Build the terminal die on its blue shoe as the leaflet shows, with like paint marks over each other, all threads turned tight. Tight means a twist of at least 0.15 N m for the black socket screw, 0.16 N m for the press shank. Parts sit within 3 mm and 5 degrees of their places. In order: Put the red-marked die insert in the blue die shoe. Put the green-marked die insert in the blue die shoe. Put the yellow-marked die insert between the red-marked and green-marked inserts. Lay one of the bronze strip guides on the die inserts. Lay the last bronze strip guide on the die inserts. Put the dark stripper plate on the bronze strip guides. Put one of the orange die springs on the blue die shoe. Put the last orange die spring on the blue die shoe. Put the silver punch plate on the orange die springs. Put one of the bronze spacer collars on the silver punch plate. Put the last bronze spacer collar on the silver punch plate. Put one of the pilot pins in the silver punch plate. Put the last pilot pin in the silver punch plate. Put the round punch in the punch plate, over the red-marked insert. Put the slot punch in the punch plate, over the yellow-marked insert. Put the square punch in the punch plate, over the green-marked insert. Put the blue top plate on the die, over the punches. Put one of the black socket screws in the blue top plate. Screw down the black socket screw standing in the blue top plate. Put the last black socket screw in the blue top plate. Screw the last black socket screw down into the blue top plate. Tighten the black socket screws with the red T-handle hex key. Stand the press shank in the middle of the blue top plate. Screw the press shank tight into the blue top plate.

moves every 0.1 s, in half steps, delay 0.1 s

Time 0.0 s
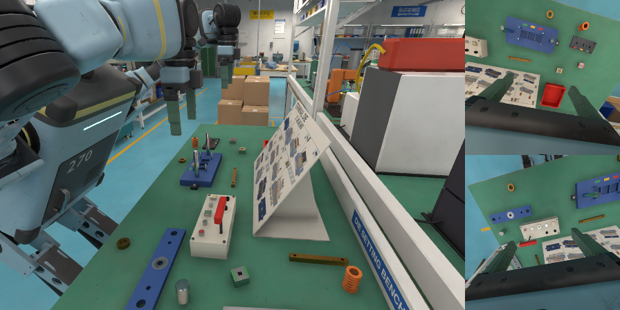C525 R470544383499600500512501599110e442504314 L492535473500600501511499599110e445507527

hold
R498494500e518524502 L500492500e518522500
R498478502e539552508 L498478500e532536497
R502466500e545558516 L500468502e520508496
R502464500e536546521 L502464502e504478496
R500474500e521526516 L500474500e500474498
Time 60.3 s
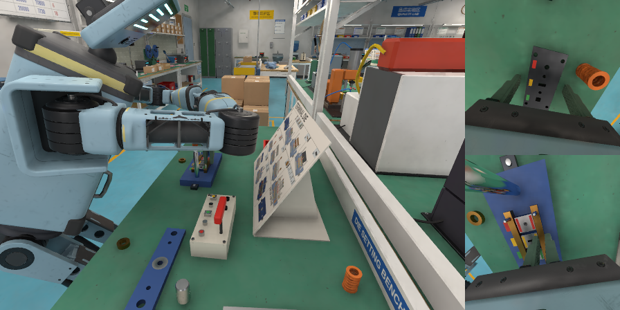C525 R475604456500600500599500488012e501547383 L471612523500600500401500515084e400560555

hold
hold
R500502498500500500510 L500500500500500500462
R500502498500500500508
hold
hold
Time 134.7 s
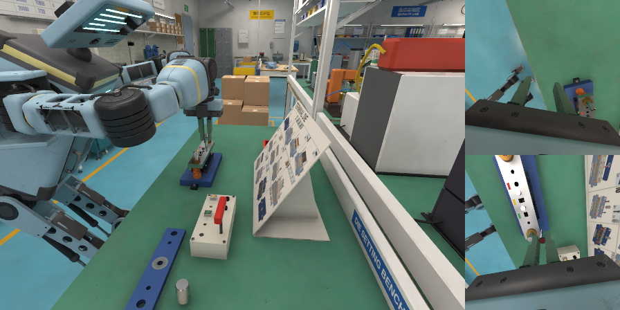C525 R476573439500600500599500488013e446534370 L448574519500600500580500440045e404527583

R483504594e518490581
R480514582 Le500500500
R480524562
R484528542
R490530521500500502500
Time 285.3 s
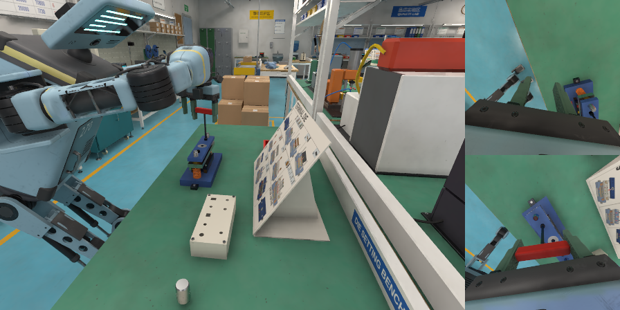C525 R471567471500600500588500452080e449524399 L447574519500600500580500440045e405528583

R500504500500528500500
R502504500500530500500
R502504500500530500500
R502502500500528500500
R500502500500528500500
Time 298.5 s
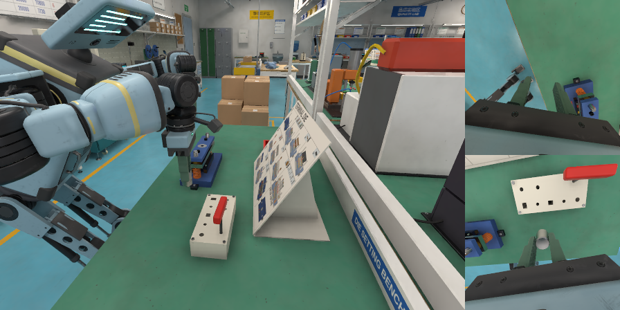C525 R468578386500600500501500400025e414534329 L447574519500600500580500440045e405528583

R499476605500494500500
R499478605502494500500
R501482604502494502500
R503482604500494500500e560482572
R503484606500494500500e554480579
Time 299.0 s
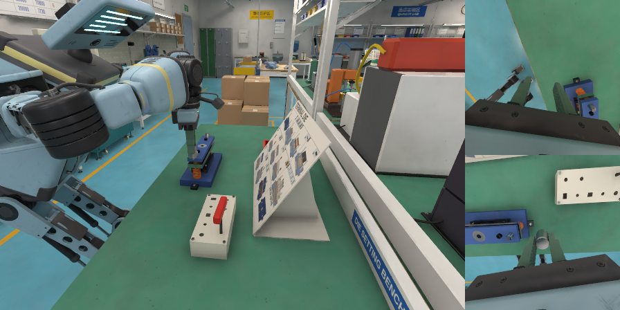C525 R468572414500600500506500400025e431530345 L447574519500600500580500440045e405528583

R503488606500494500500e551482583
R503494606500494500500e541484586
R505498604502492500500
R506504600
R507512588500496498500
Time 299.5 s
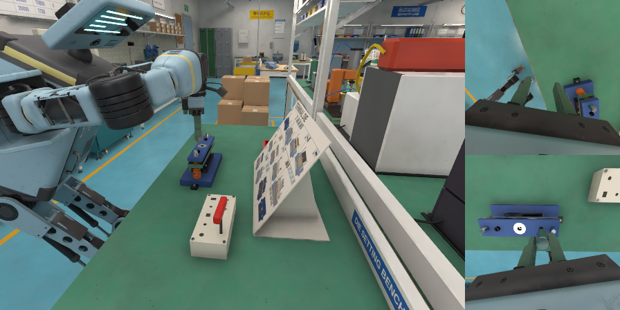C525 R469570445499600500513500401025e446525373 L447574519500600500580500440045e405528583

R505524566500496498500
R503530546
R500526524
R501518508
R500510500
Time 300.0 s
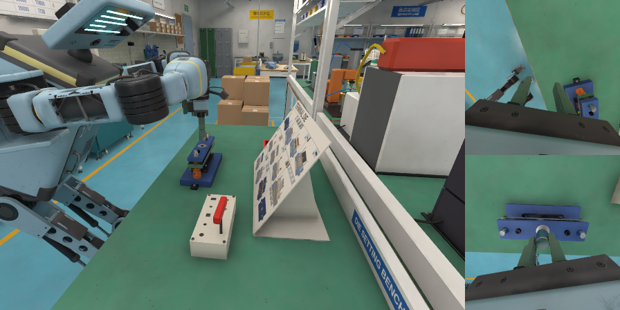C525 R470576456500600500515500401025e448528383 L447574519500600500580500440045e405528583

hold
hold
R500498500
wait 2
R498500500
R496502498
R496504498
R498508498
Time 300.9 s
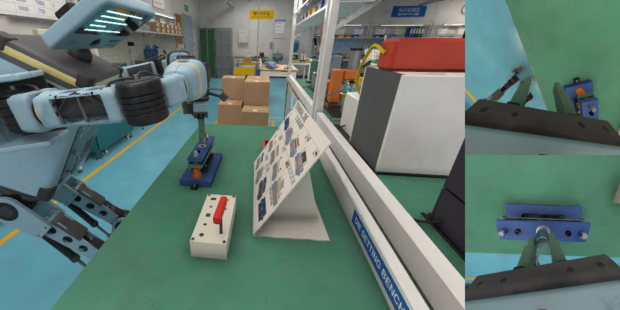C525 R469578456500600500514500401025e449529382 L447574519500600500580500440045e405528583

R498508498
R500508500
R500508500
R500506500
R500504500
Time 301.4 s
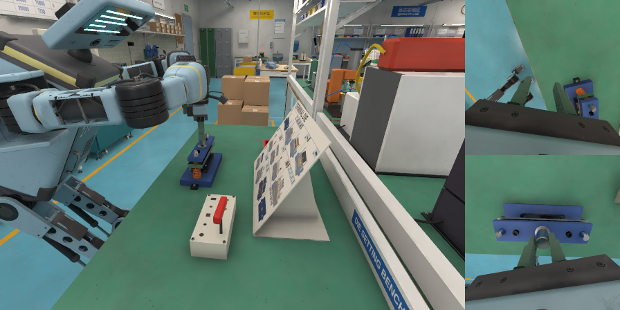C525 R469580456500600500514500401025e449530382 L447574519500600500580500440045e405528583

hold
hold
R500500500500546502500
R500500500502590502500
R500500500502608502500
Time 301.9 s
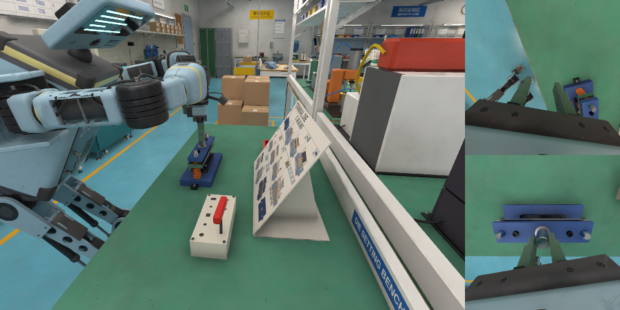C525 R469580456500600500491500400025e449530382 L447574519500600500580500440045e405528583

R502498500502608502500e498486496
R502496500502608502500
R502496498502608502500
R502494498502610500500
R502492498500602500500
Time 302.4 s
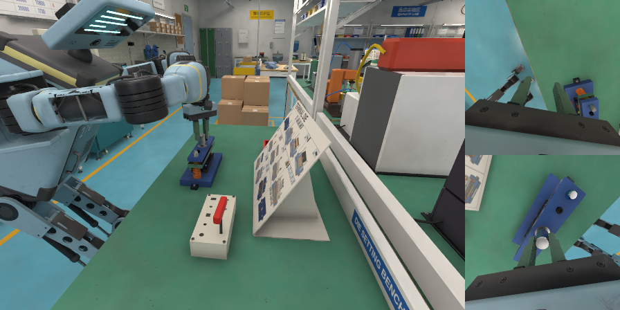C525 R469580456500600500411500454025e448528382 L447574519500600500580500440045e405528583

R502492498500564500500
hold
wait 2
R500498500500500500500
hold
hold
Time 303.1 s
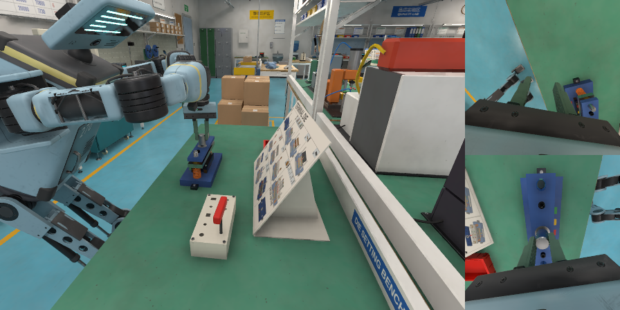C525 R469580456500600500400500491025e448527383 L447574519500600500580500440045e405528583

hold
R500498498500454500510
R502496498500410500507
R502496498500392500500
R500500500500392498500
R498502500500392498500
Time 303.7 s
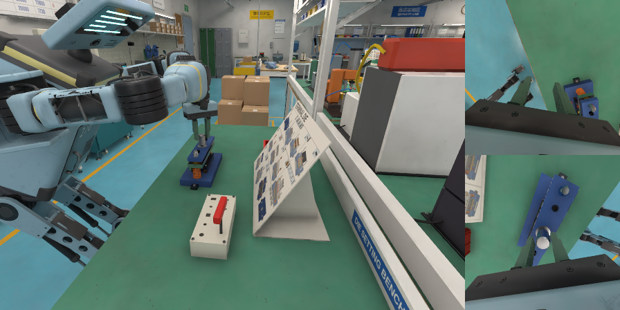C525 R470580456500600500424500435032e449529382 L447574519500600500580500440045e405528583

R500502500500392498500
R500502500500392500500e500502498
R500502500498390500500
R500500500500392498500
R500502500500392498500
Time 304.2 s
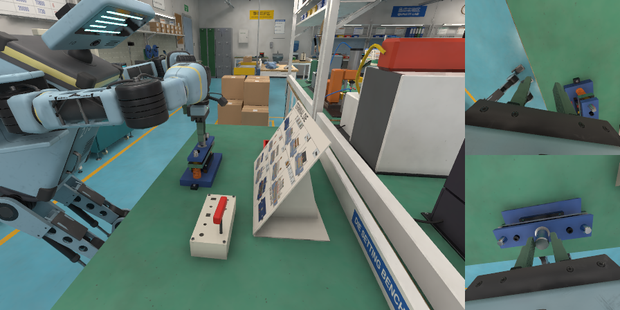C525 R469580456500600500505500400032e449530382 L447574519500600500580500440045e405528583

R500502498500392498500
R500500500500392498500
R500500500500392498500e500500500
R500502500498408500484
R500502500500482500500
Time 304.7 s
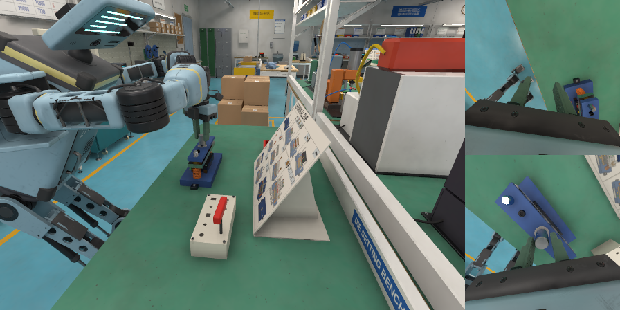C525 R469580456500600500591500459032e449532382 L447574519500600500580500440045e405528583

R500502500500562500500
R502502500500602500500
R502502500500608502500
R502502500502608502500e500494500
R502502500502608500500
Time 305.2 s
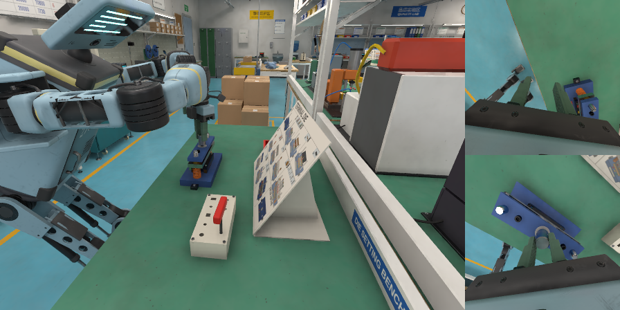C525 R469581456500600500550500413025e449531382 L447574519500600500580500440045e405528583

R502502498502608500500
R502502498502608502500
R502502498502610502500
R502502498502608502500e497490494
R502502498502610502500
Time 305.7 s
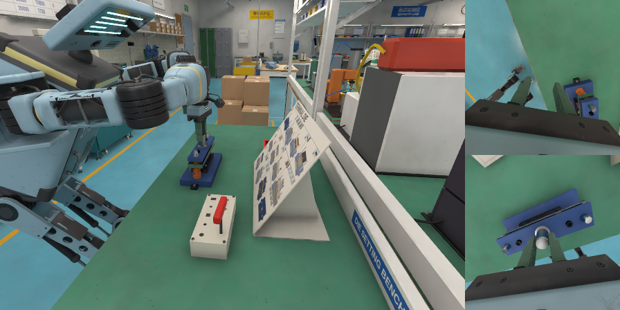C525 R469581456500600500462500407025e449530382 L447574519500600500580500440045e405528583

R502502498502608502500
R502502496502608500500
R502502496500592500510
R502502496500514500507
R502502496500430500500
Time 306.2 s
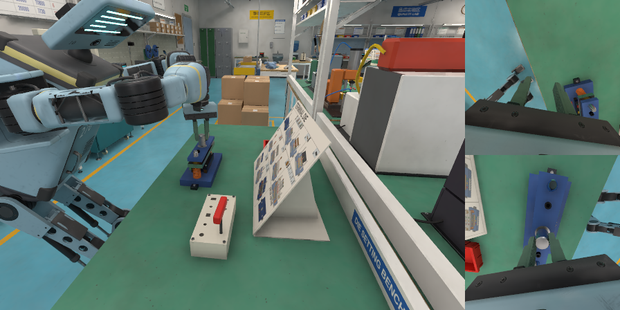C525 R469581456500600500402500480033e448529382 L447574519500600500580500440045e405528583

R500500500500390500500
R500498502500384498500e500500500
R500498502500380498500
R500500500500382498500
R500502500500380498500
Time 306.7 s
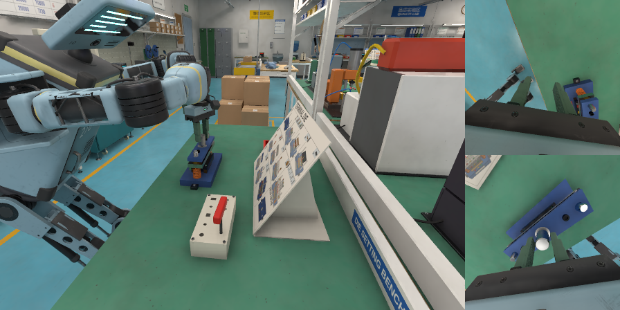C525 R469581456500600500466500406032e449530382 L447574519500600500580500440045e405528583

R500500500500382498500
R500500500500382498500
R500500500500382498500e500500500
R500500500498382498500
R500500500498382498500
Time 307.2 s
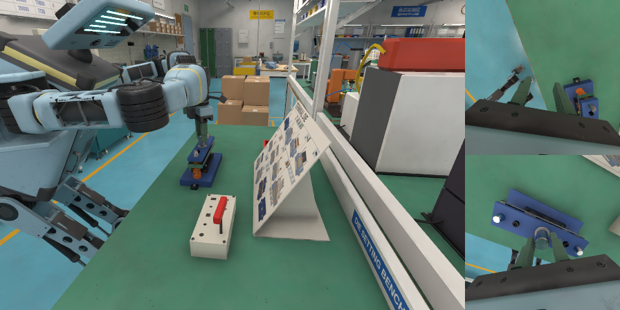C525 R469581456500600500569500427032e449531382 L447574519500600500580500440045e405528583

R500500500500382500500
R500500500500382500500
R500500500500382498500
R500500500500380498500
R500500500498380498500e500498500
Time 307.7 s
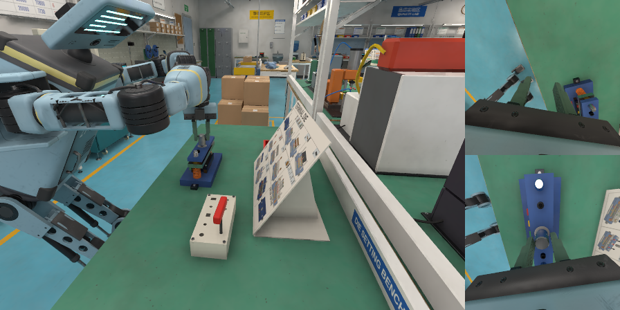C525 R469581456500600501596500529032e449534382 L447574519500600500580500440045e405528583

R500500500498384498500
R500500500500382500500
R500500500500380500500
R500500498498382498500
R500500500500384498500
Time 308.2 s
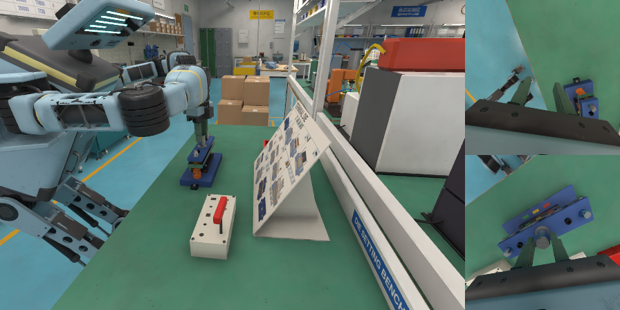C525 R469581456500600501527500596032e449534382 L447574519500600500580500440045e405528583

R500500502500382500500e500498502
R500500500498382498500
R500500500500382498500
R500502500500398500484
R502500500500478500500
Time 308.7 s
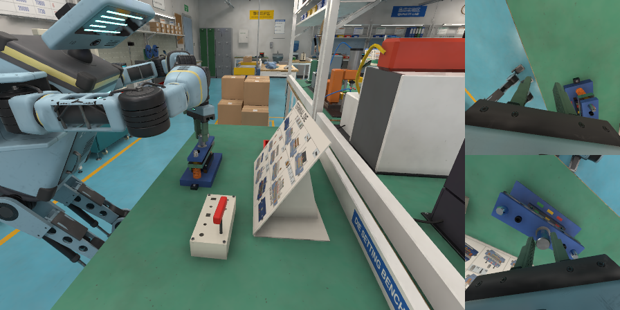C525 R469581456500600500427500568032e449535382 L447574519500600500580500440045e405528583

R500500500500568500500
R502500498500612500500e500494500
R502500498500622502500
R502500498500622502500
R502500498500620502500
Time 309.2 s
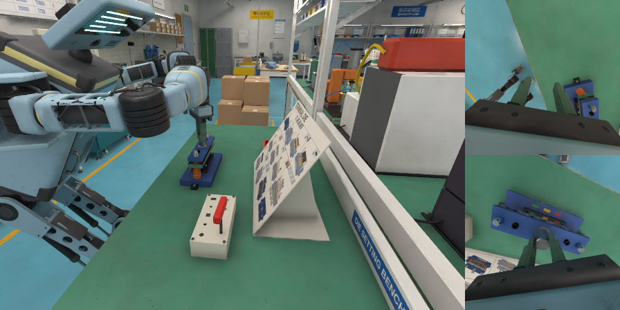C525 R469581456500600500476500597025e449535383 L447574519500600500580500440045e405528583

R502500498502620502500e500494500
R502500498502622502500
R502500498502622502500
R502500498502620500500
R502500498502620500500e497488494
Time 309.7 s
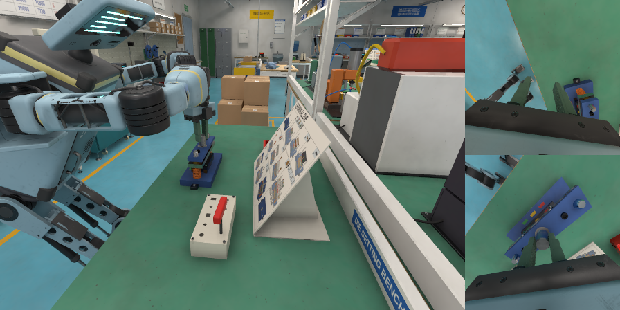C525 R469581456500600500569500572025e449534383 L447574519500600500580500440045e405528583

R502500498502622502500
R502500496502620502500
R502498496500620500500
R502498496500622502500
R500498496500622502500
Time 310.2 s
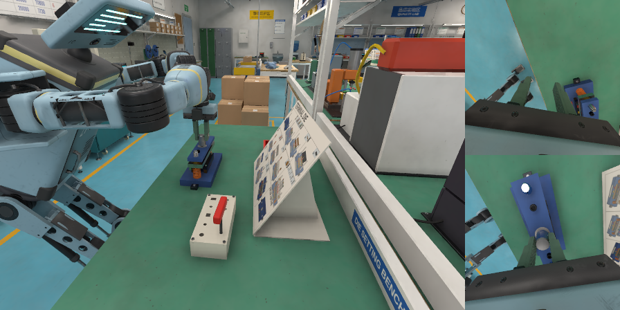C525 R469581456500600500596500471025e449532382 L447574519500600500580500440045e404527583

R500498496500620502500
R500498498500610502500e497490494
R500498498502570502500
R500498498502526502500
hold
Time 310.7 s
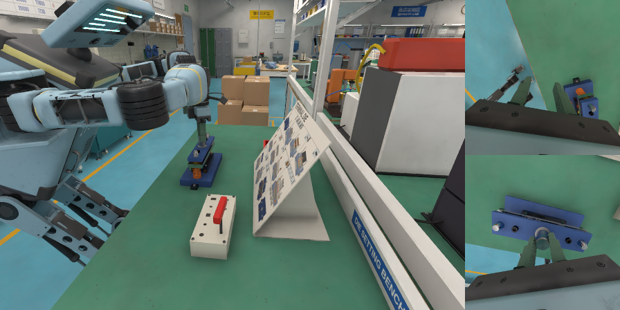C525 R469581456500600500530500405025e449531382 L447574519500600500580500440045e404527583

R500498498500502500500
hold
hold
R500498498500550502500
R500498498502600502500
R500498498502618502500
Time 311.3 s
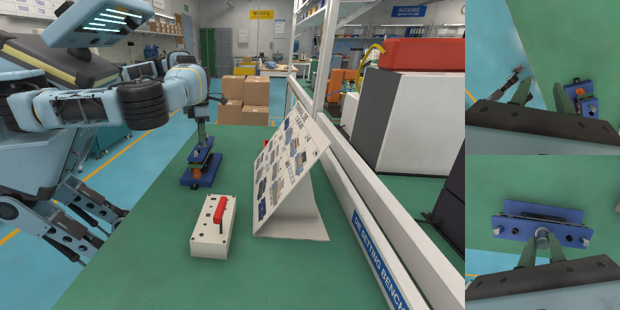C525 R469581456500600500516500401025e449531382 L447574519500600500580500440045e404527583

R500498498502620502500
R500498498502620502500
R500498498502618502500e497486494
R500498498502618502500
R500498498502604500510
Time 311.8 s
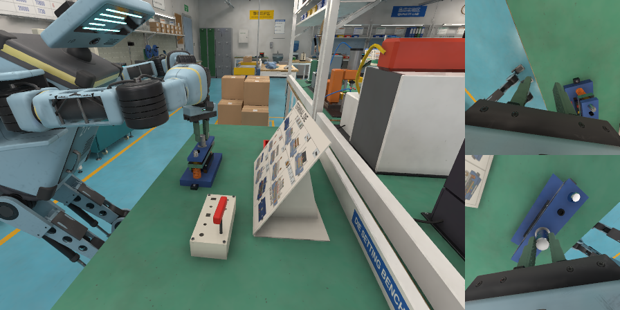C525 R469581456500600500413500451025e448529382 L447574519500600500580500440045e404527583

R500498498500522500507
R500498500500432500500
R500500502500388500500
R500500500500382500500
R500500500500380498500
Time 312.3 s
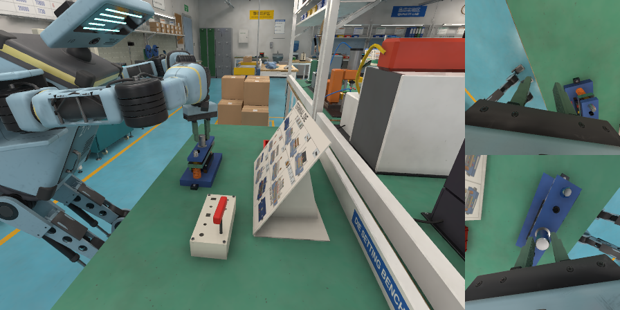C525 R469581456500600500428500430032e449530382 L447574519500600500580500440045e404527583

R500500500500382498500
R500500500500382498500e500500500
R500500500500380498500
R500500500500380498500
R500502500498382498500
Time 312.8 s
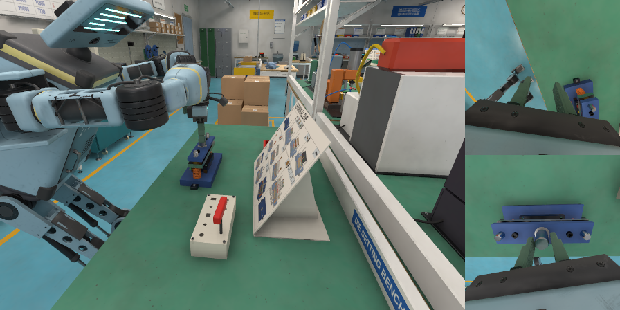C525 R469581456500600501531501405032e449532382 L447574519500600500580500440045e404527583

R500500500498382498500
R500500500500382500500
R500500500500382500500
R500500500500382498500e500498500
R500500502500382498500
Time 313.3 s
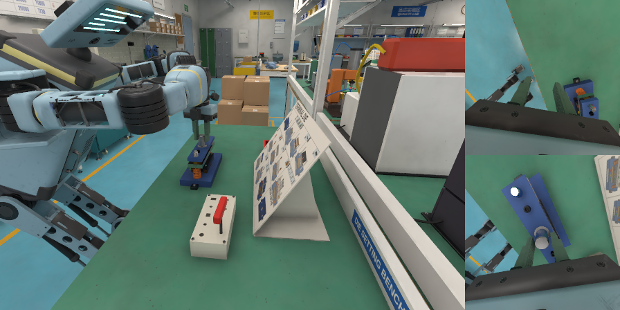C525 R469581456500600500597500474032e449533382 L447574519500600500580500440045e404527583

R500500500500382498500
R500500500500380498500
R500500500498382498500
R500500500498382500500
R500500500498382500500e500498500
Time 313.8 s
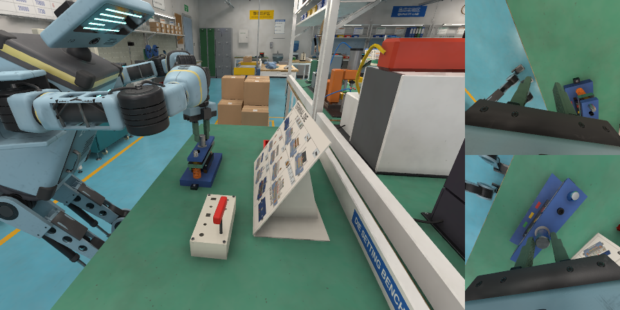C525 R469581456500600500566499575032e449534382 L447574519500600500580500440045e404527583

R500500500500382498500
R500500500500382498500
R500500500500380500500
R500500500500380500500
R500500500500382498500
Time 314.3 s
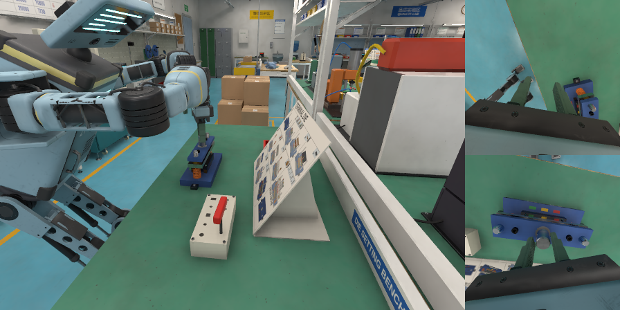C525 R469581456499600501452499588032e449535382 L447574519500600500580500440045e404527583

R500500500500398498484e500496502
R500500500500480500500
R500500500500568500500
R502500498500610500500
R502500498500620502500
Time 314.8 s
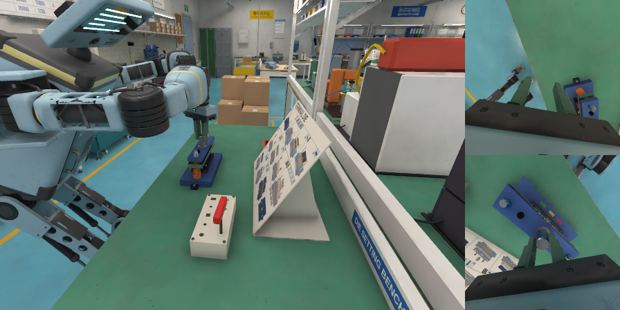C525 R469581456500600500438500578025e449535382 L447574519500600500580500440045e404527583

R502500498500618502500
R502498498500618502500e500492502
R502498498502618502500
R502498498502620502500
R502498498502618502500
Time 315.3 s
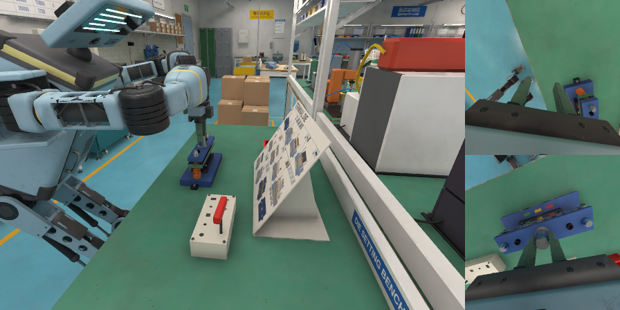C525 R469581456500600500532500595025e449534383 L447574519500600500580500440045e404527583

R502498498502618500500
R502498498502618500500e500494498
R502498498502618502500
R502498498502620502500
R502498496502618500500
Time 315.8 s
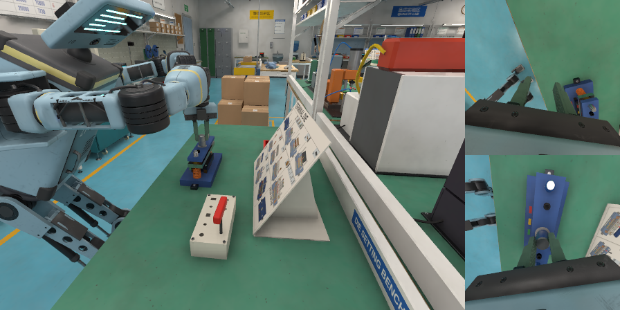C525 R469581456500600500599500514025e449533383 L447574519500600500580500440045e405527583

R502498496500620500500e497488494
R502498498500620502500
R500498498502620502500
R500498498502620502500
R500498498502620502500
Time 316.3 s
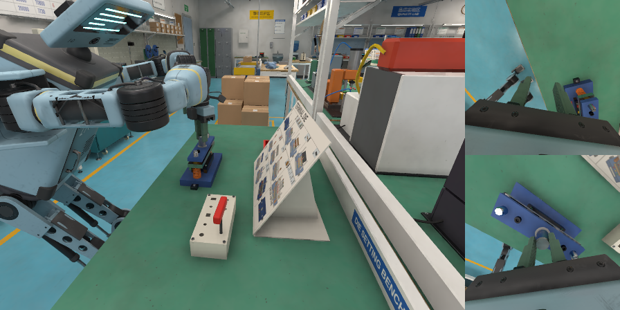C525 R469581456501600500547500412025e449532382 L447574519500600500580500440045e404527583

R500498498502620502500
R500498498502618502500e497488494
R500498498502618502500
R500498498502618502500
R500496498502620502500
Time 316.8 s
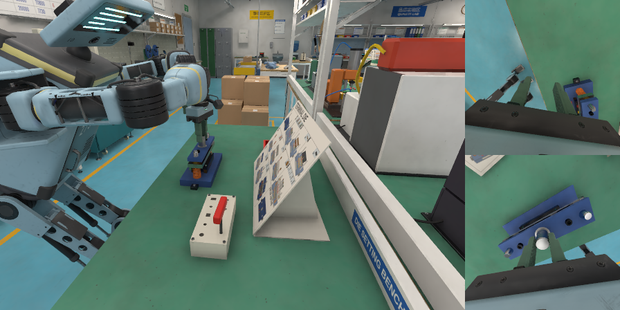C525 R469581456500600499452500412025e449530382 L448574519500600500580500440045e404526583

R500496498502620502500
R500496498502604502510
R502496498502522500507
R500498500502432500500e500498498
R500502502500388500500
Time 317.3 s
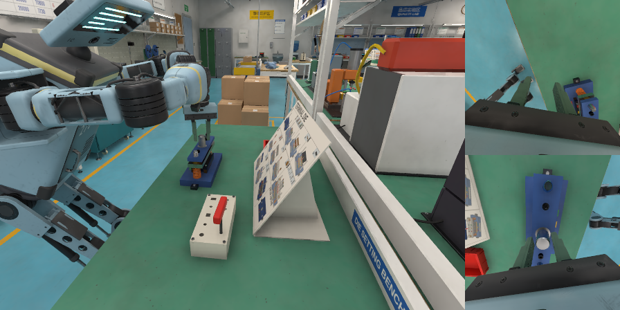C525 R469581456500600500403500475035e448530382 L447574519500600500580500440045e404527583

R500500500500380498500
R500498500500382498500
R500500500498382498500
R500502500498382498500
R500502500500382500500
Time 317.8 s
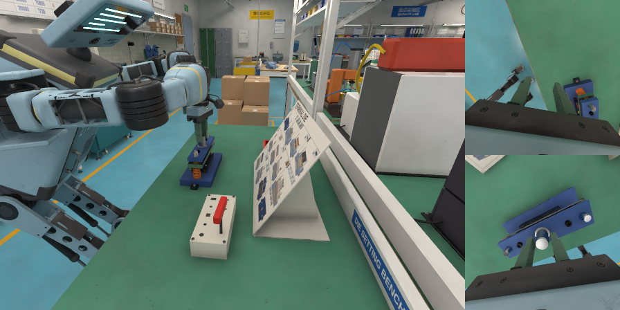C525 R469581456500600500487500401032e449531382 L447574519500600500580500440045e404527583

R500500500500382500500e500502498
R500500500500380498500
R498498500500382498500
R500500500500390498500
R500500500500430500500
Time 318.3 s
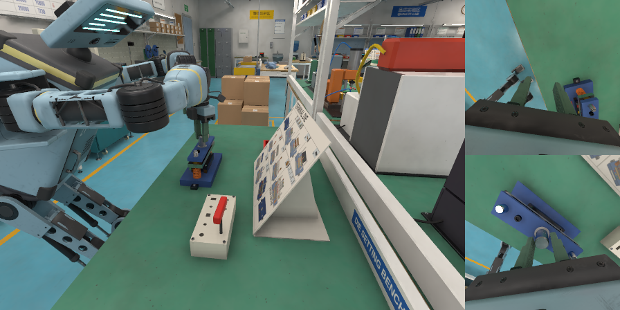C525 R469581456500600500583500444032e449533382 L447574519500600500580500440045e404527583

R500500500500476500500
hold
hold
R500500500500452500500
R500500500500402498500e500496500
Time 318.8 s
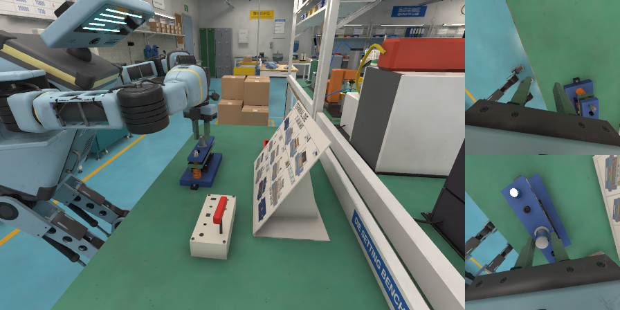C525 R469581456500600500594500466032e449533382 L447574519500600500580500440045e404527583

R500500500498384498500
R500500500498382498500
R500500500500382500500
R500500500500382500500
R500500500500382498500
